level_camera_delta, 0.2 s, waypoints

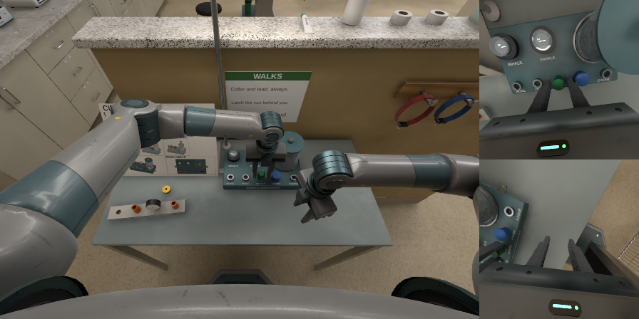R 201 640 238, 0 100 0, 26 0 -97, 48. L 84 673 398, 0 100 0, 100 0 0, 42. Base. Head 0 55. Camera 750, 0 82 57, 100 0 0

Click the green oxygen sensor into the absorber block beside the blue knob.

R500501500 L499501500500502500500 B500500500
